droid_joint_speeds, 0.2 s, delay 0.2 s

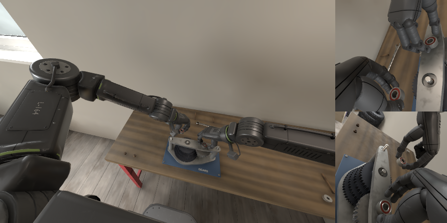R joints 89 53 -107 126 70 -40 16, 416 -85 951, 0 0 -100, 45 90 0, 28, tips 13 19 105, 20 60 106, 5 60 106, -8 34 55, -18 32 49. L joints 102 36 -118 120 54 -41 57, 456 28 963, 0 0 -100, -70 72 0, 17, tips 13 -24 104, 20 -54 105, 6 -53 105, -8 -36 47, -18 -35 43. Torso joints 753. Base. Camera 132 18 1424, 67 16 -72, 23 -97 0

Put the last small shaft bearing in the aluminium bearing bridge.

[0.00, 0.00, 0.00, 0.00, 0.00, 0.00, 0.00, 0.87, 0.000, 0.014, 0.000, 0.000, -0.022, 0.000, 0.000, -0.024, 0.000, 0.000, 0.000, 0.000, 0.000, 0.000, 0.000, 0.00, 0.00, 0.00, 0.00, 0.00, 0.00, 0.00, 0.97, 0.000, 0.000, 0.000, 0.000, 0.000, 0.000, 0.000, 0.000, 0.000, 0.000, 0.000, 0.000, 0.000, 0.000, 0.000, 0.000, 0.000, 0.000, 0.00]
